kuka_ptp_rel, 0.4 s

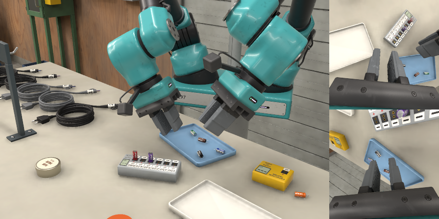R joints -16 50 80 13 48 9, 697 -18 81, 0 49 -87, -3 -87 -49, 20. L joints -10 46 76 18 38 -58, 769 92 137, 31 -55 -78, -81 -58 8, 18. Camera 1389 225 435, -86 -32 -39, -35 94 -1

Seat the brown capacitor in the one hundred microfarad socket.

R: PTP_REL {A1 -7.04, A2 -2.95, A3 11.03, A4 -11.51, A5 -8.51, A6 -30.67}
L: PTP_REL {A1 -0.02, A2 -0.11, A3 0.29, A4 -0.03, A5 -0.30, A6 0.07}
